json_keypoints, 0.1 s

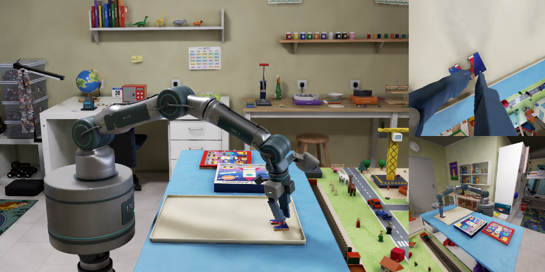R 765 -186 846, 14 23 -96, 50 82 27, 15. Base. Camera 754 -1665 1475, -16 96 -24, 99 17 -1
{"arm": {"points": [748.7, -213.7, 961.1, 756.5, -200.1, 840.9, 774.0, -171.5, 850.3]}, "base": [0.0, 0.0, 0.000]}

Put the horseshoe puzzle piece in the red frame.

{"arm": {"points": [747.5, -213.5, 951.2, 755.2, -199.9, 831.0, 772.7, -171.3, 840.4]}}
